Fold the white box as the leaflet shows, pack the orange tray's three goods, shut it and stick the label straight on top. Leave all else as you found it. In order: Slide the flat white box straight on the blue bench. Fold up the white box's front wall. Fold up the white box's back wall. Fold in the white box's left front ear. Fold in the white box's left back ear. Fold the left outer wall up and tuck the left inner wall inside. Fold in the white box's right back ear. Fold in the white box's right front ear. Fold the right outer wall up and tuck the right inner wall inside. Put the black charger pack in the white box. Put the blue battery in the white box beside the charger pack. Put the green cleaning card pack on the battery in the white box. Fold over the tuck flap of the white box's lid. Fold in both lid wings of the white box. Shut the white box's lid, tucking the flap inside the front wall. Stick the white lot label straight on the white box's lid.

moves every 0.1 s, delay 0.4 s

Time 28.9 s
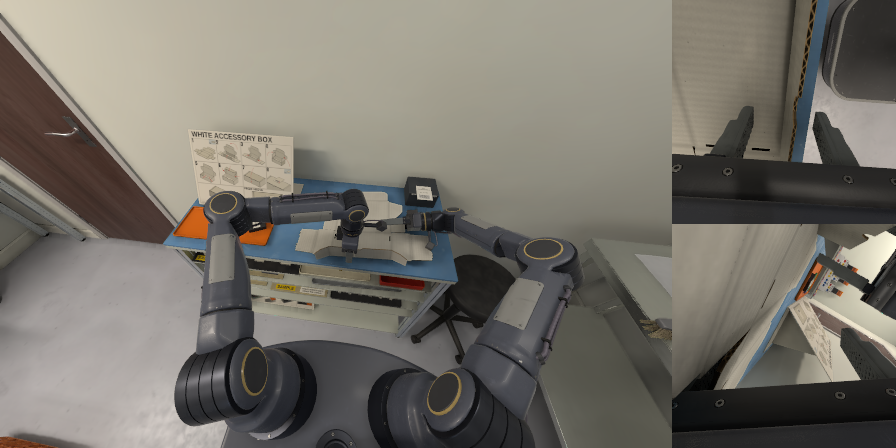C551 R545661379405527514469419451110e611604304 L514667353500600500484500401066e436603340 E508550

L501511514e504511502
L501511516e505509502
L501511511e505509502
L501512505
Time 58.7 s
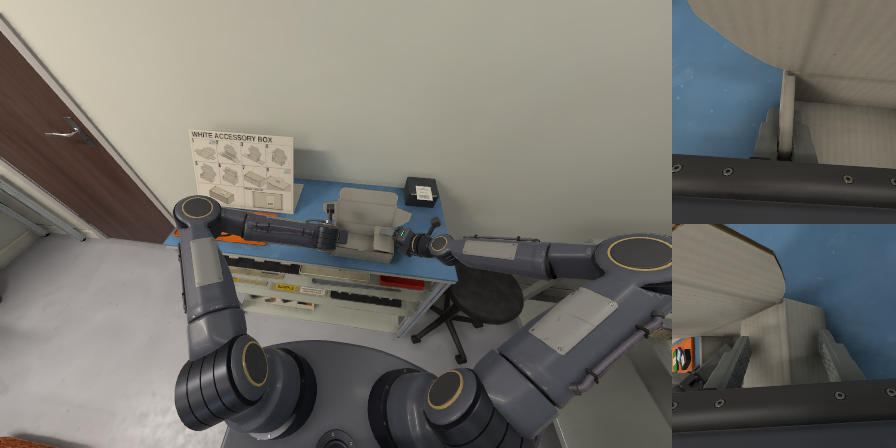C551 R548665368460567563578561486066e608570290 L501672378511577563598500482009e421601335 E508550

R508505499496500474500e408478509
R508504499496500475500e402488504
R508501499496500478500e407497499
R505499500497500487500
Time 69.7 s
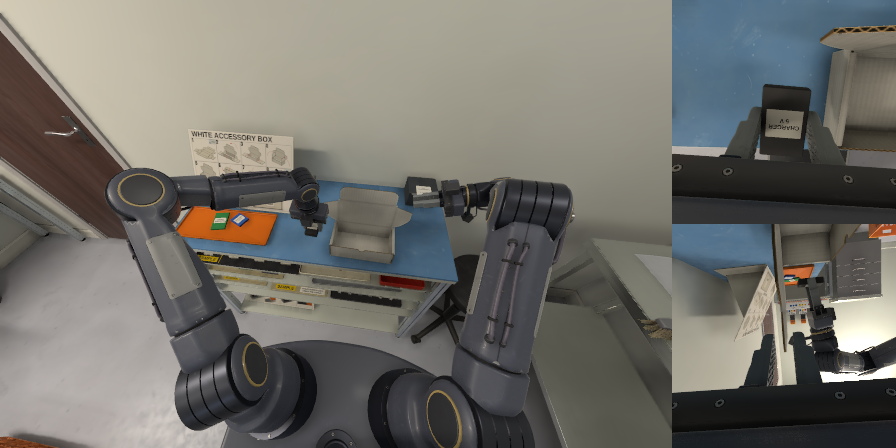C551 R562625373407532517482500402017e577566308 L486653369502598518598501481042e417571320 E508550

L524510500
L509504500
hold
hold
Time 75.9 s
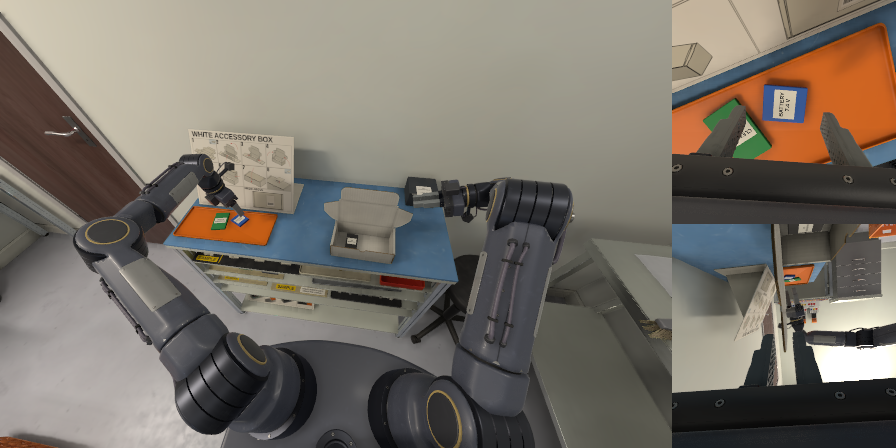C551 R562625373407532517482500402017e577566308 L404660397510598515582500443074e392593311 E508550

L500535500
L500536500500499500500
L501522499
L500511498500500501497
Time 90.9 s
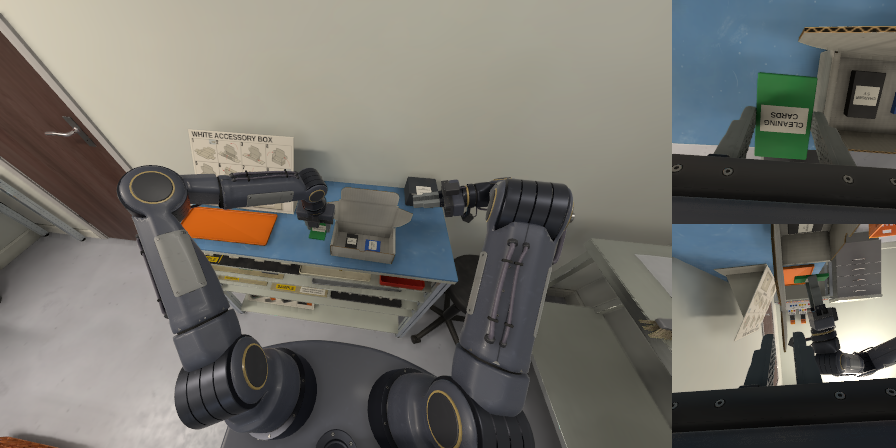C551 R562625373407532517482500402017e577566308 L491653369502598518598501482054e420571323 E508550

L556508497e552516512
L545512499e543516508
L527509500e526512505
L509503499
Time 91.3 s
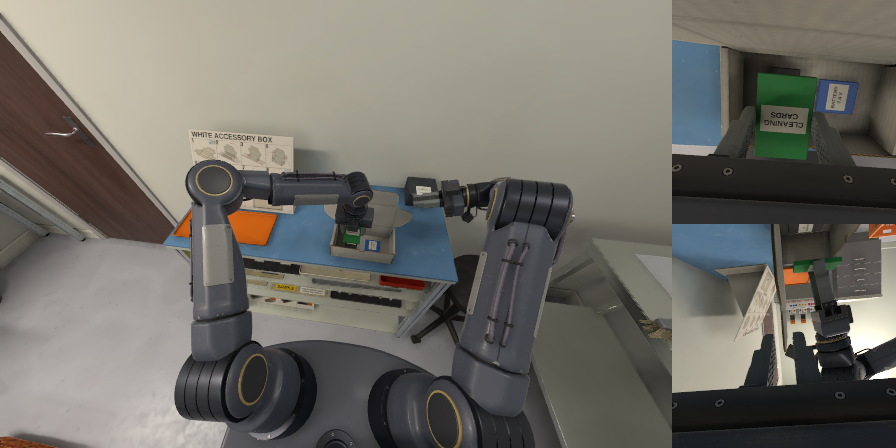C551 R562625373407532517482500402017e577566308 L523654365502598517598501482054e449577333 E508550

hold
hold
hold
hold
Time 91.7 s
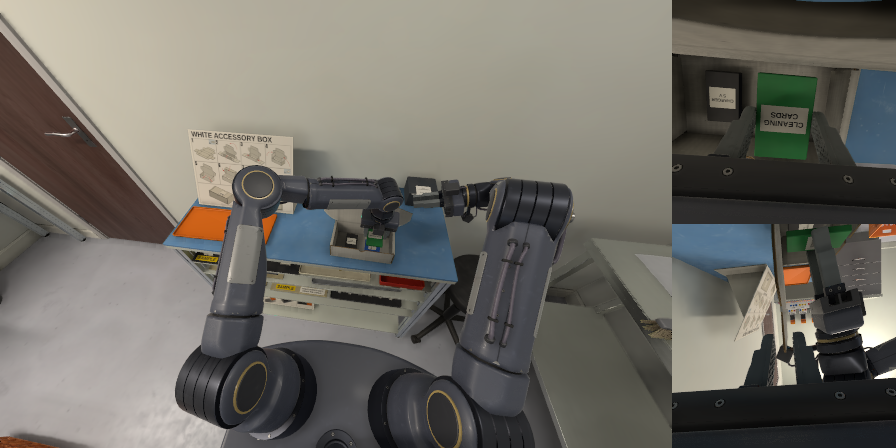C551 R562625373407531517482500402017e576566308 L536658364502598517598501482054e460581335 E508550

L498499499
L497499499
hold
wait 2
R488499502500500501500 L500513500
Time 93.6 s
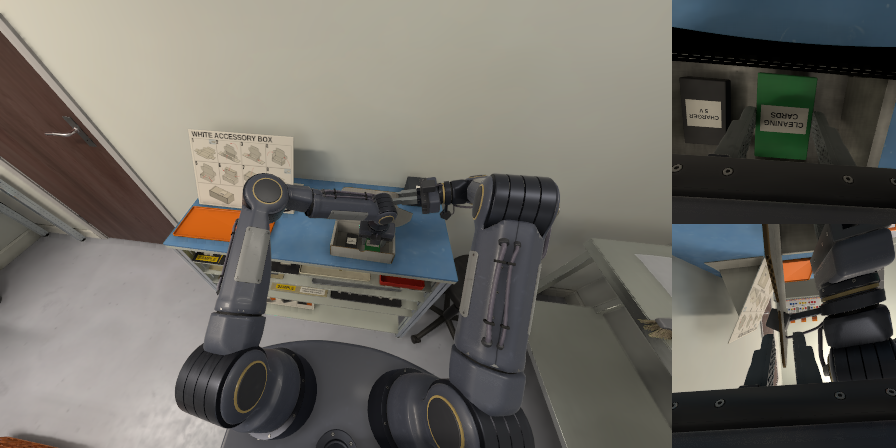C551 R547625376406531517482500402017e570564309 L536672366503598518598500482054e462588338 E508550

hold
hold
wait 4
R499499499 L500497499
L500495499
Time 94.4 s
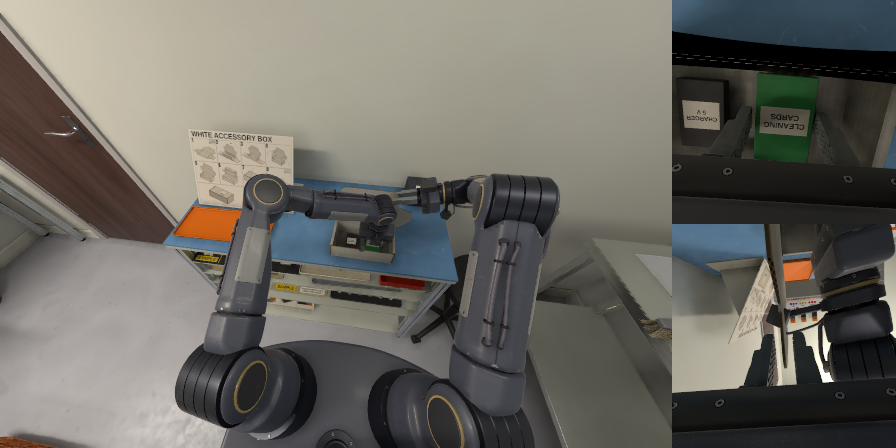C551 R547625376406531517482500402017e570564308 L535673365503598517598501482061e462589338 E508550

L499489496
L498482491501500500500
R499499498509500498500 L498482481503500500500
R499500497525499495500e498492494 L498488469506500499500e495482493
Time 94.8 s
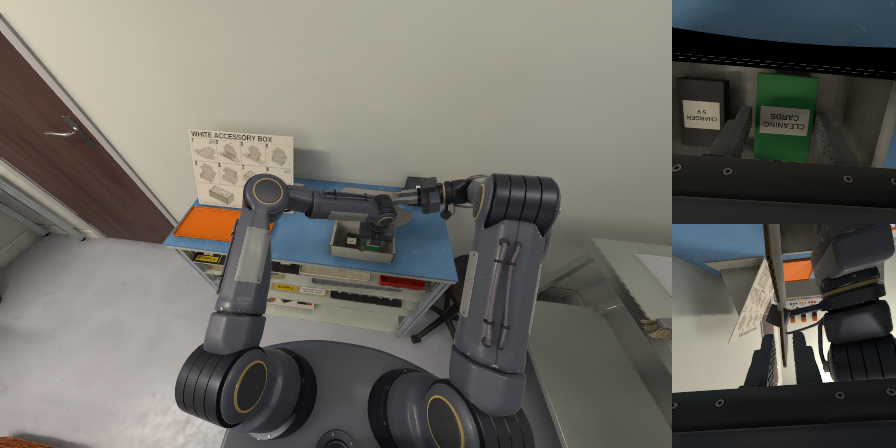C551 R546625376406531517482500402017e570564308 L535673365503598518598500482061e462588338 E508550

R499499496534500494500 L497495469505500499500
R499500496535500494500 L498498482
R498500496533500494500
R499500497532500494500e503495495 L499500500500500500500
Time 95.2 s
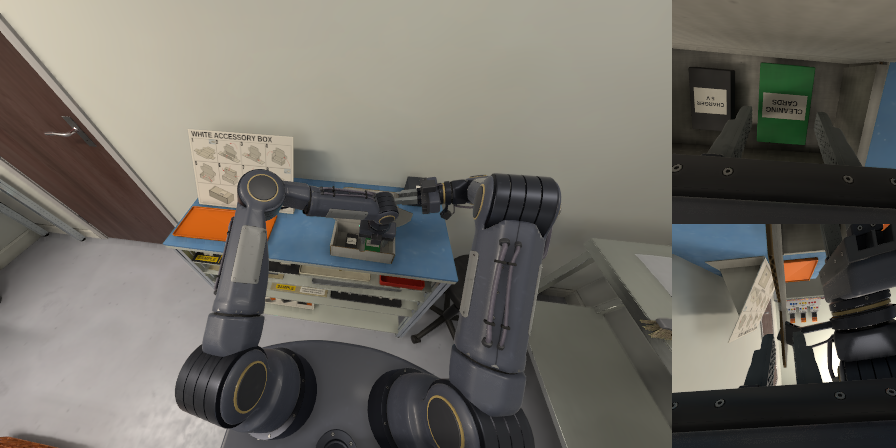C551 R546625376407531519482504402017e570563308 L535667362503598519598501482061e461583336 E508550

R498501494536500494500
R498504490546500493500
R497507488551500492500e510508504
R498509490550500490500e508513510
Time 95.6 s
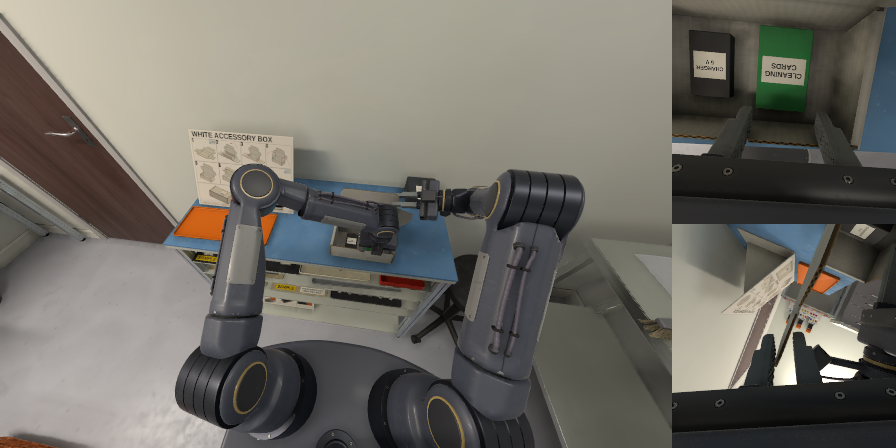C551 R546625375409526533485551416017e571558304 L534666354504597524598501482061e460579335 E508550

R498512493550500489500e508519514 L500500499
R499513496550501489500e509526518
R499514497550501490500e509531520
R499514498548500491500e514534519
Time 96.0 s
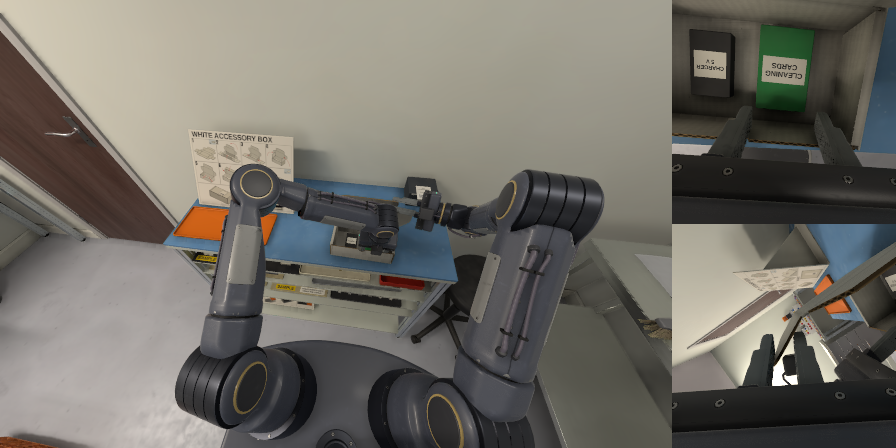C551 R545626372411511544491591460018e574558303 L534666354504597524598501482061e460579335 E508550

R499512498542499493500e519533514
R499510498532500495500e521527507
R499504498511500498500e516511499
R499497499485500502500
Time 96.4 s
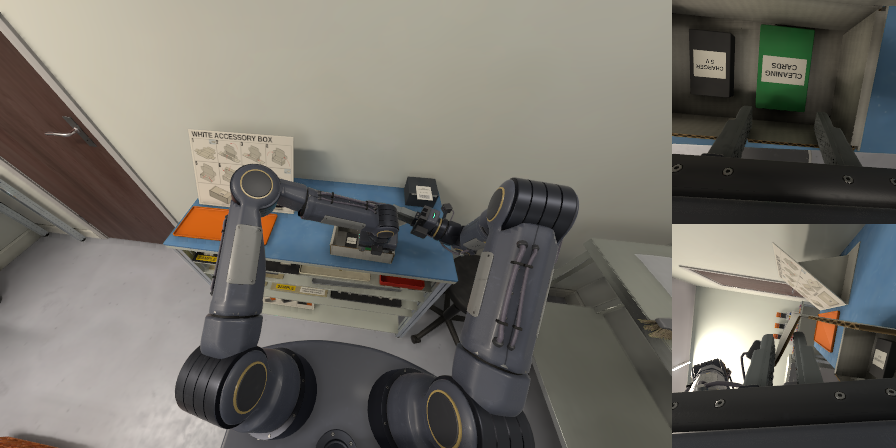C551 R545631370412490546506595532018e578568309 L534666354504597524598501482061e460580335 E508550

R499493499469500504500
R499492499465500505500
R499493499467500506500
R499493500467500506500
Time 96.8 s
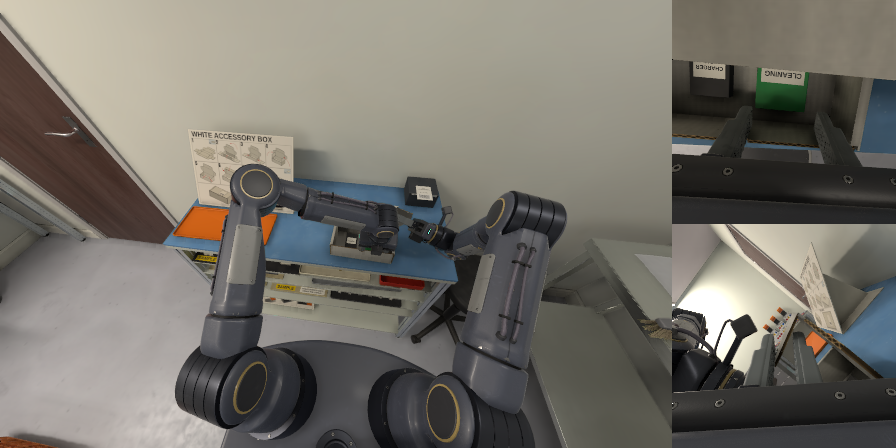C551 R545634369411479540512575566017e586576311 L534666354504597524598501482061e460579335 E508550

R499492500462499507500e490479488 L495490500
R500491501453499509500e487478487 L488473502
R501492501450500509500e487481488 L473463506499504499500
R502493503452500508500e488487492 L457465509496511498500
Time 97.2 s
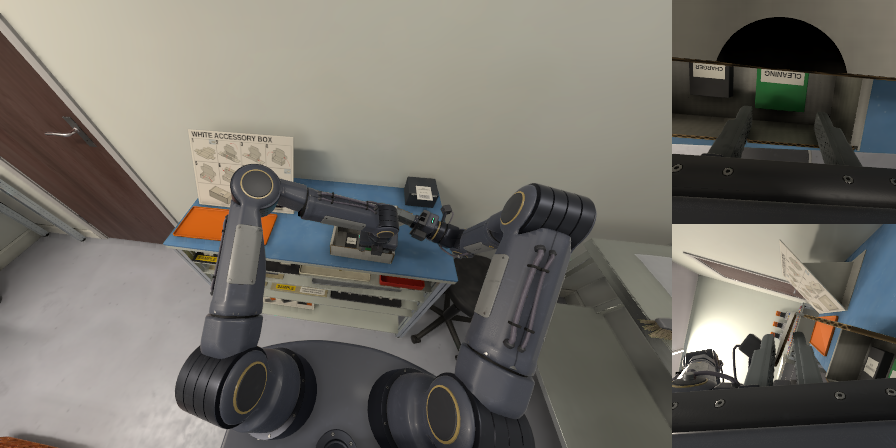C551 R545632369412493547504597522017e584566305 L534666354504597524598501482061e460580335 E508550

R512495501460500506500e494494497 L442469514494520498500
R529497497471500504500 L434472517493528497500
R535498495483499501500 L437472518494534496500e433508482
R526499498491497498500 L446469519496539495500e446516486
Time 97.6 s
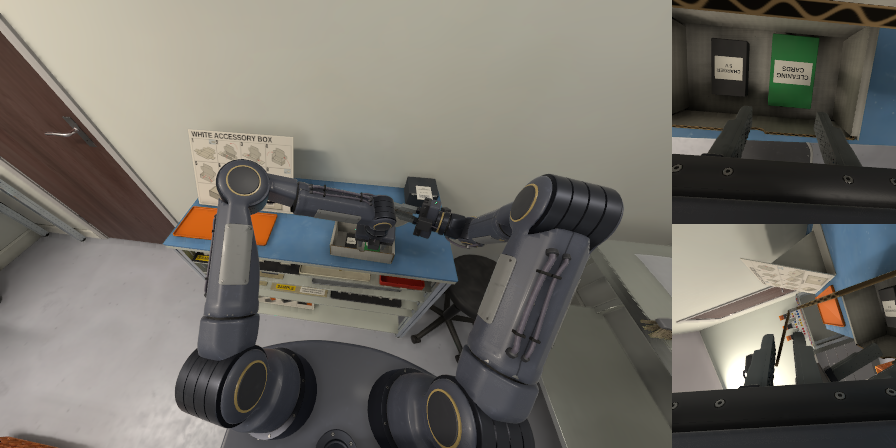C551 R545629370411510545493594467017e580559301 L529657355505597523598500480061e453575333 E508550

R514499501496493496500 L458466520499544494500e461524493
R509499502500491494500 L467463520502549493500e475526500
R507499502502488493500 L476467519504549493500e488524505
R507499502505484492500 L484477517505543495500e500518509
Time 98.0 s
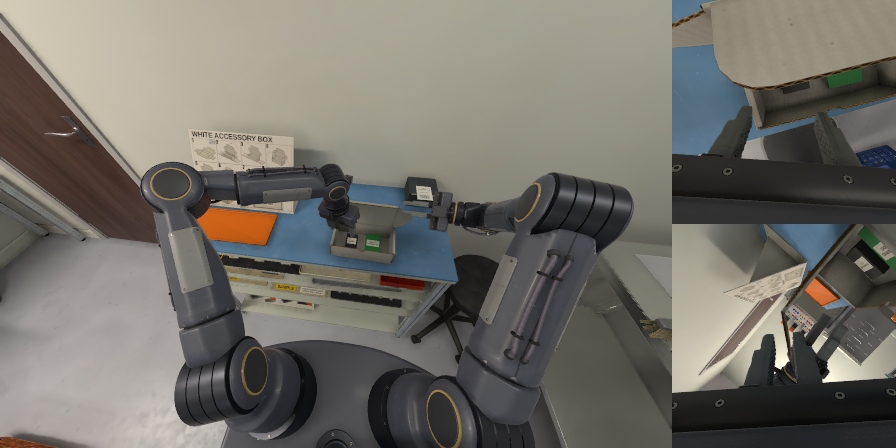C551 R555627369410523537489570430017e581558299 L504645362515598511584493446061e424573326 E508550

R507500502508480491500 L493490517505534498500e511514513
R507499502513475489500 L501496520505526501500e520508515
R506499502518468487500 L506498523506521504500e528504517
R505499501523463485500 L511499526507515508500e535501517
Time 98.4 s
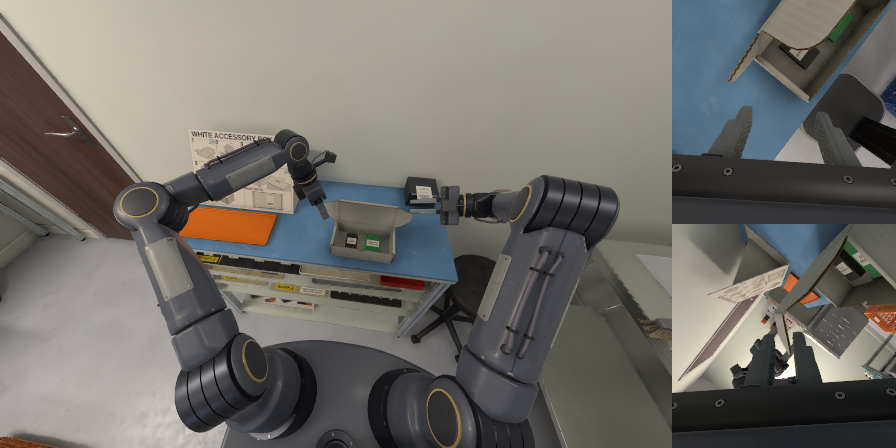C551 R561627370408533523507569428017e581563304 L489629372529596496524489403061e412584325 E508550

R504499501526461485500 L512499523507510508500
R502498500525464486500 L508499513
R501499500523469488500 L501499503502501502500
R500499499521471489500 L499499499
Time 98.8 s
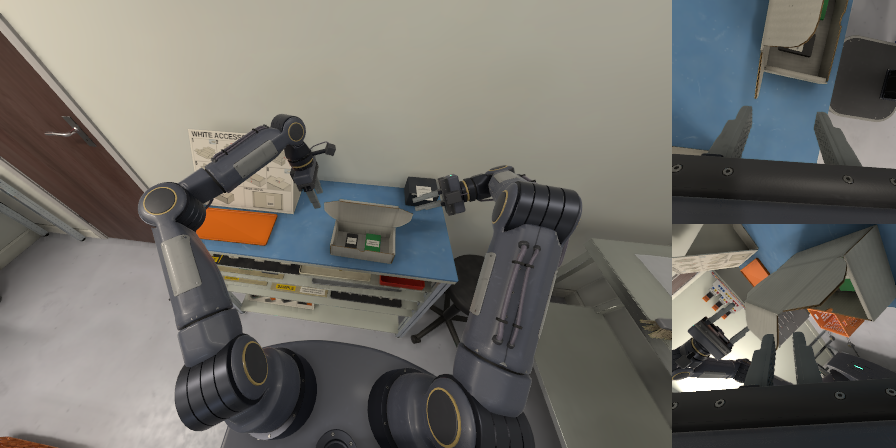C551 R563627372410545498539576448017e581570309 L489628380526596493491495401061e419586329 E508550

R500499499521471490500
R501499500523470490500
R501499500525469489500
R501499499525469489500e475473487
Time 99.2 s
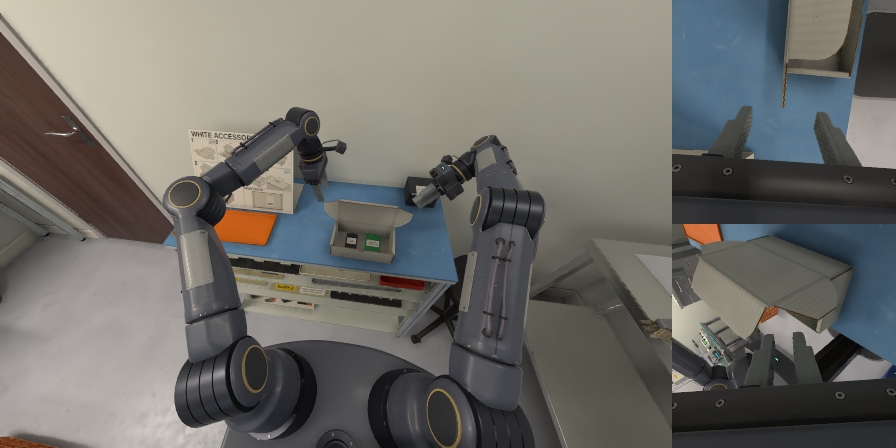C551 R565627372429566476568574504017e576575314 L492627386518598497482500402061e427586333 E508550

R501499499524470489500
R501499499524470490500
R500499499524472491500
R500499499524472491500
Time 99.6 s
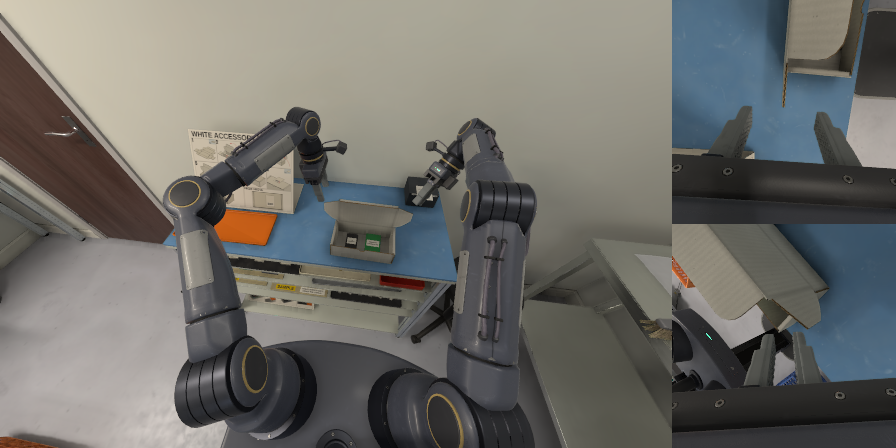C551 R565627373455586476563549560017e566566311 L492627386518598497482500402061e427586333 E508550

R500499499520476493500
R500499499511486496500
hold
hold
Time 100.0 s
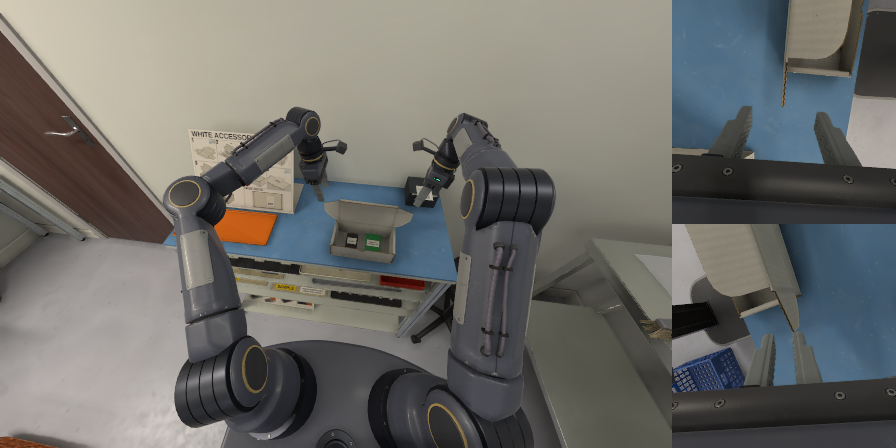C551 R566627373476597494534514593017e560553300 L492627386518598497482500402061e427586333 E508550

hold
hold
hold
R501499498
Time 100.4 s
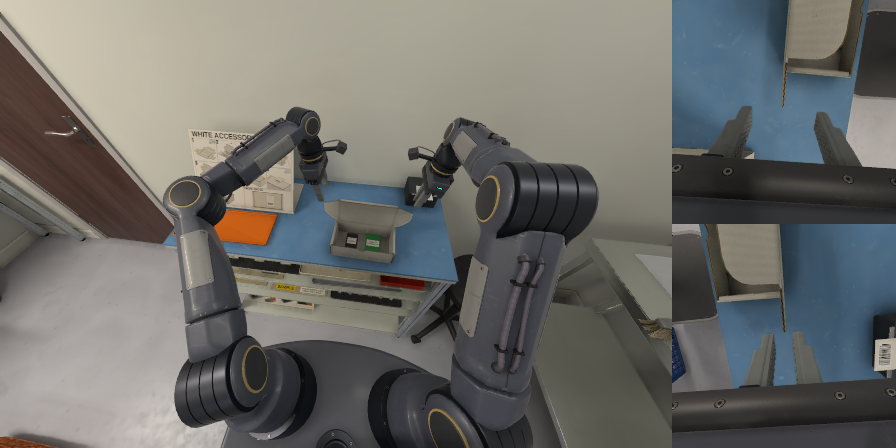C551 R565627373481598504517500599017e560549296 L492627386518598497482500402061e428586333 E508550

hold
hold
hold
R498514499501500500500 L504513498501500499460
R496527499502499499500 L507526497501500499460
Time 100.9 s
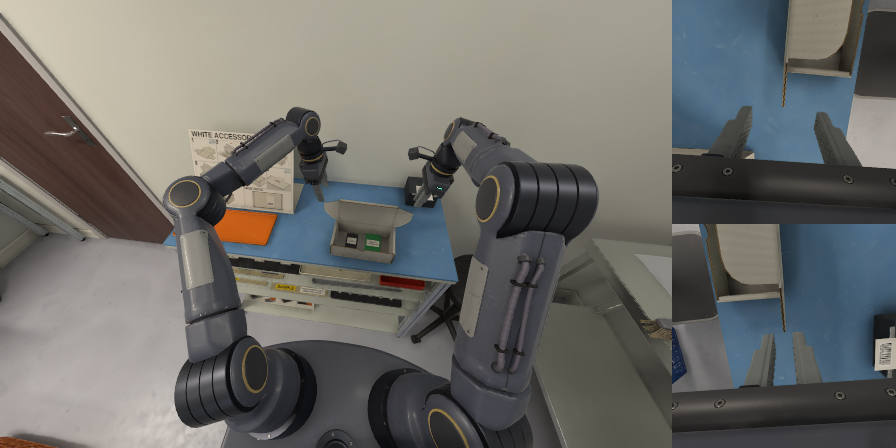C551 R566627373481598503517500598017e560549296 L492627386518598497482500402061e427586333 E508550

R495530499 L507530498501500500460
R495524499 L505524498500500500461
R496519499e495507509 L503519498e499513504
R497514500 L502513498
R498508500 L502507499
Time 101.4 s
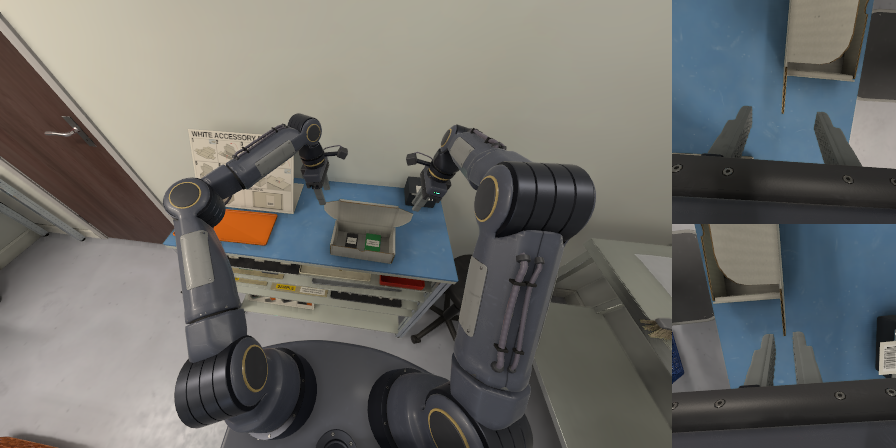C551 R565633373481598505517499599017e560550297 L493633386519598498482501402057e426588333 E508550

hold
hold
hold
hold
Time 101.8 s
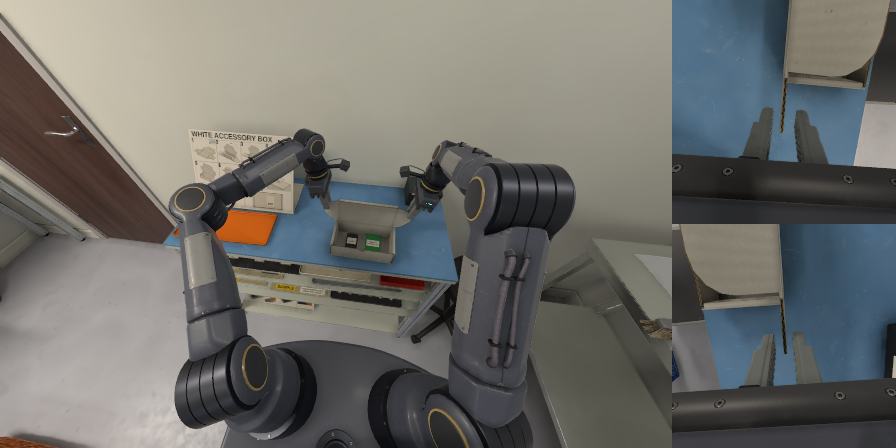C551 R563641373482598505517498599017e558552299 L495642385519598498482501402018e426592334 E508550

hold
R500499499500500500493 L500499499501500500492
hold
R500499499500500500493
hold
R500499498500500500496 L500499499500500500496
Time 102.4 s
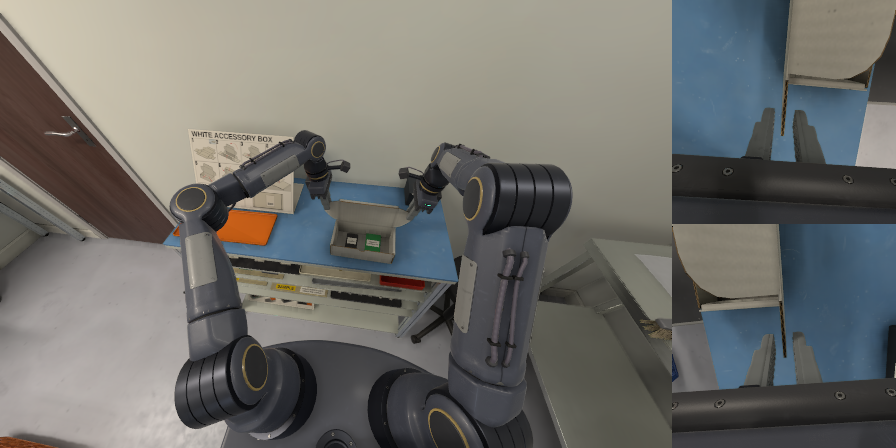C551 R563642373482598505517498599017e558552300 L495642385519598498482501402018e426592335 E508550

hold
L500499498500500500497
hold
hold
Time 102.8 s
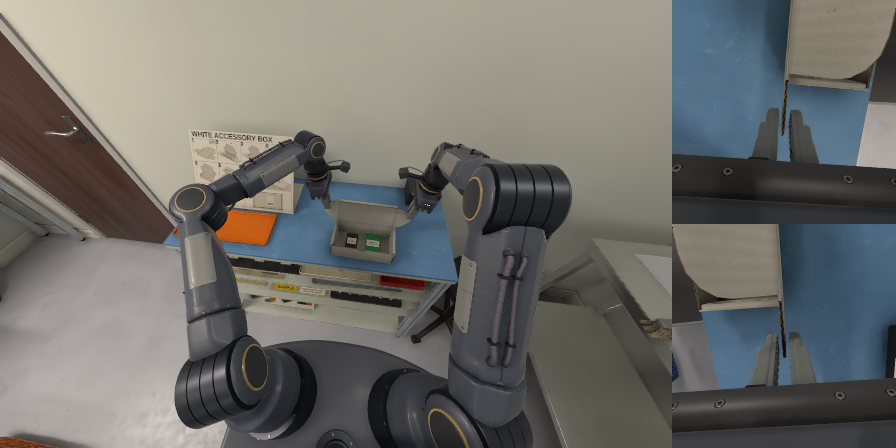C551 R563642373482598505517498599010e558552300 L495642385519598498482502402003e426592334 E508550

R500500499500500500497
hold
hold
hold
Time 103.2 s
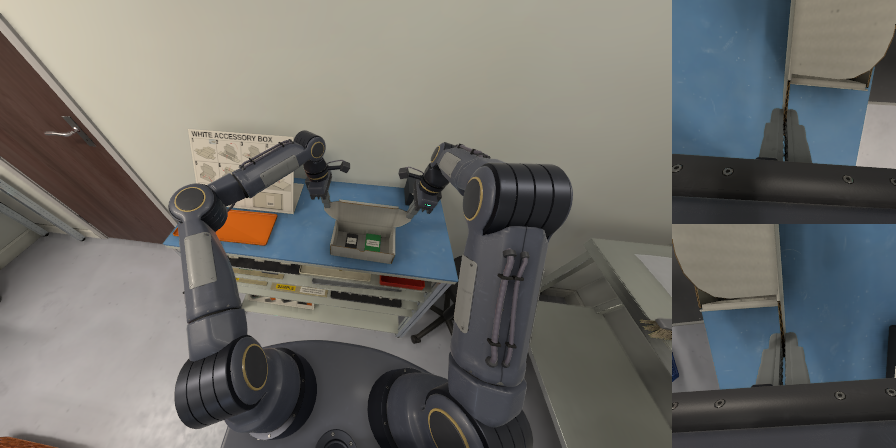C551 R563642373482598505517498599003e558552300 L495642385519598498482502402002e426592334 E508550

hold
R497500494500517501500 L501500493500484500500
R494500488500533501500 L501500487500468499500
R491500486501540501500 L502500483500462499500e487487490
R490500487500539501500 L504500485500462499500e492488492
R490500490500538501500 L506500487500463499500e498487494
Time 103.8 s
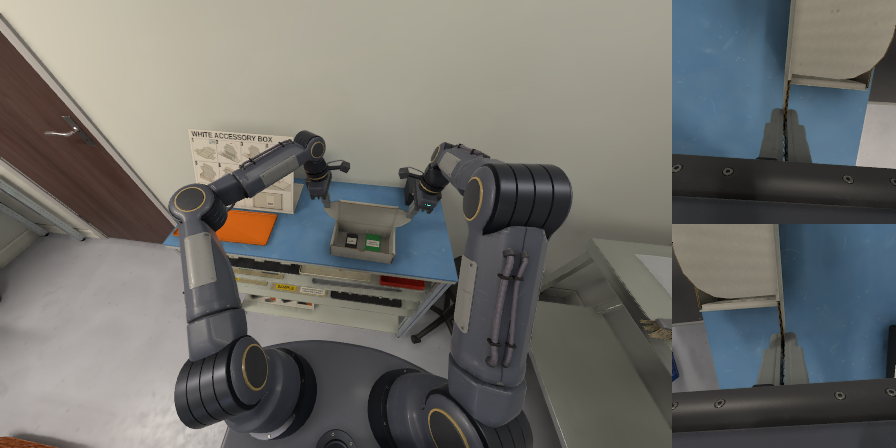C551 R563642373482598505517498599002e558552300 L495642385519598498482502402002e426592334 E508550

R491500491500537501500e472495490 L508500490499464500500e504486496
R490500493500539501500 L510500491499461499500e510485498
R489500496499542501500 L512500492499458499500e514484499
R487500499499543501500 L513500493499456499500e519485501
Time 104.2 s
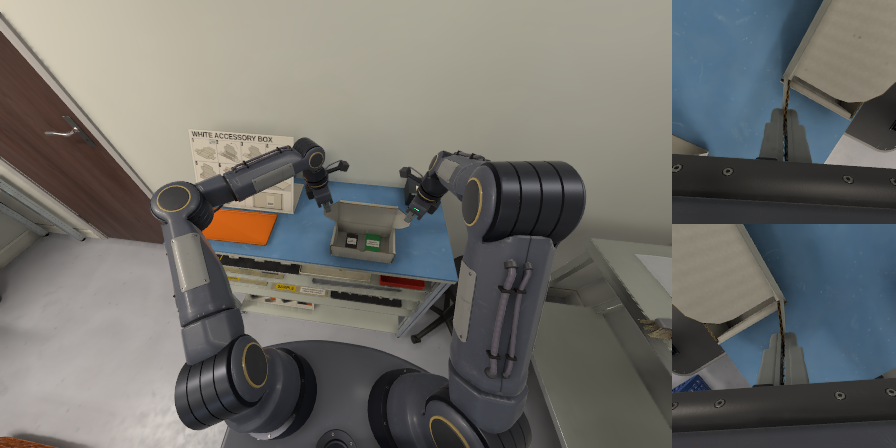C551 R560642368486598515568498573002e550546292 L496642380518598509537502407002e420585330 E508550

R486500501500543500500 L513500494500456499500e521486501
R487500501500535500500 L511500494500464499500e519489501
R490501499502525500500 L508501495501474500500e515493501
R493503496507514500500 L505503494507484499500e505492497
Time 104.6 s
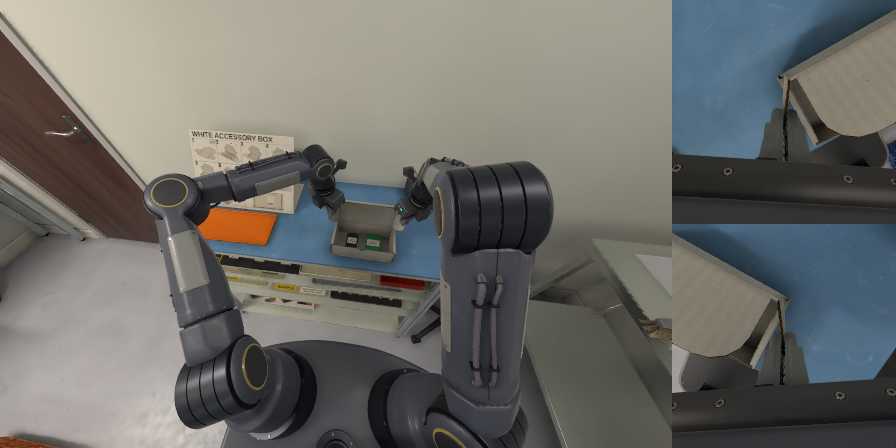C551 R556642366495598520597500524002e535546289 L500642377511598517582500443002e426579329 E508550

R496506493514505499500 L501506492513493498500
R497509492519500497500 L499509490519497497500
R498512492523499497500 L498512489523499497500
R499514492523498496500 L498513490524500497500e496490492
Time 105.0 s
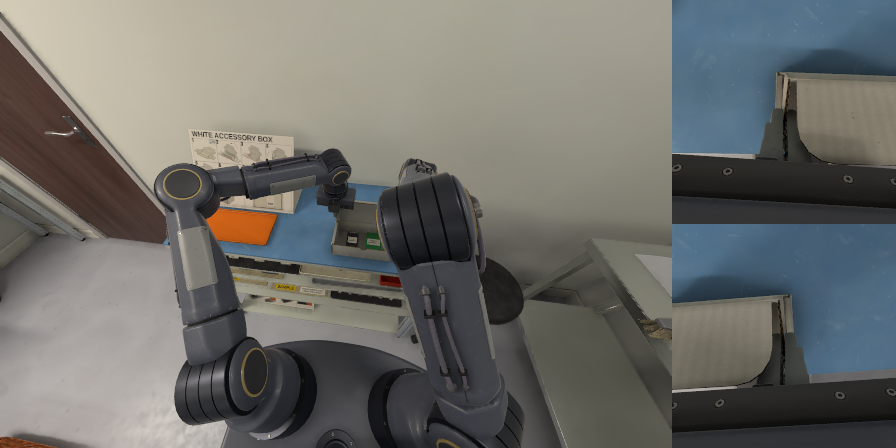C551 R551642366504598521598500481002e525549288 L504642375503598521599500483002e431575329 E508550

R501515492521497495500 L498513491522501497500e500498499
R502515492520497495500e562492515 L499514492521501498500e504505506
R503514492520498496500e554504526 L499514492521501498500e508513512
R502514494519498496500e529515532 L499514493520501498500
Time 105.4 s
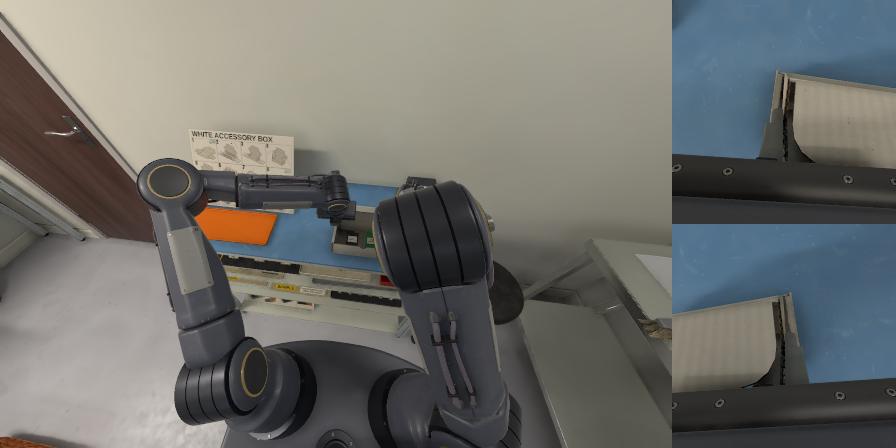C551 R550646364509589545597502477002e525544280 L504646372506589546599499490002e429569325 E508550

R501513496518499496500e507522536 L499514495518501498500
R500510497514499497500 L499510496514500498500
L499505497507500499500
R500501499501500500500
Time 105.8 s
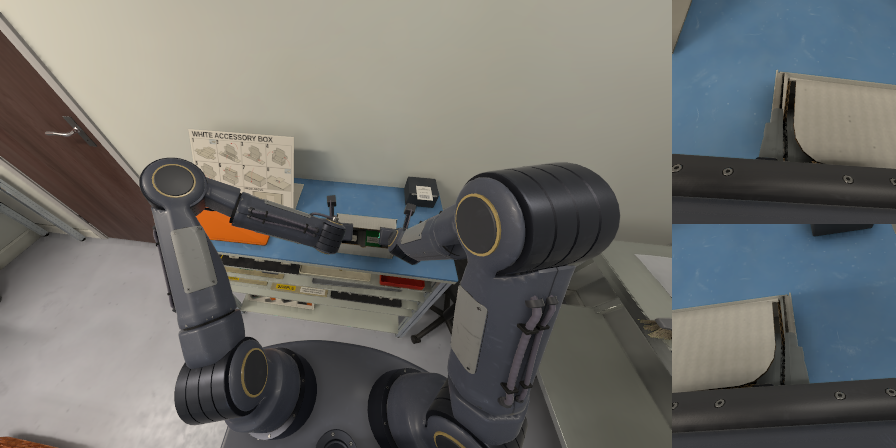C551 R550651361512568572598502482002e547541284 L503651369510569572599499487002e430570326 E508550

L500500498
hold
L500500499499500500512
hold
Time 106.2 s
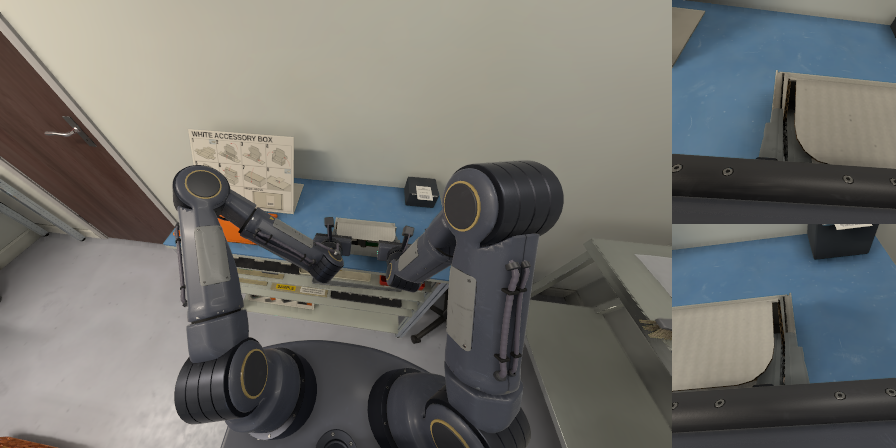C551 R550656360513552584599501484002e548548295 L502656367512553584599499486002e434578332 E508550

hold
hold
hold
hold
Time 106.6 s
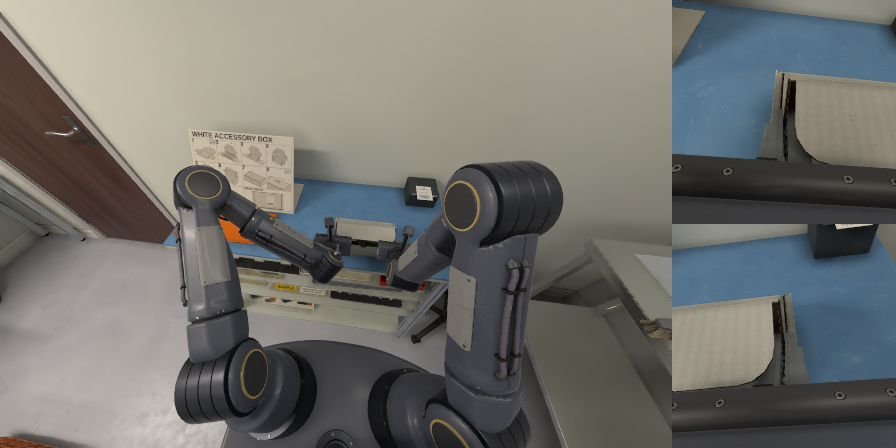C551 R550656360513553584599501484002e549548295 L502656367512553584599499486002e434578332 E508550

L500499499
hold
L500499498
L500499496
L499497488
L497495476
L489488471496500501500
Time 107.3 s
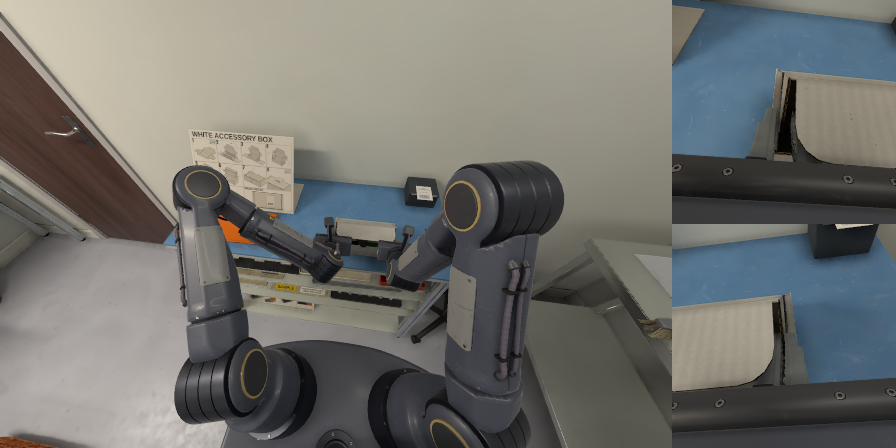C551 R550656360513553584599501484002e549548295 L502656367512553584599499486014e434578332 E508550

L477478473489500503500
L475477480488500503500
L487487489493500501500
hold
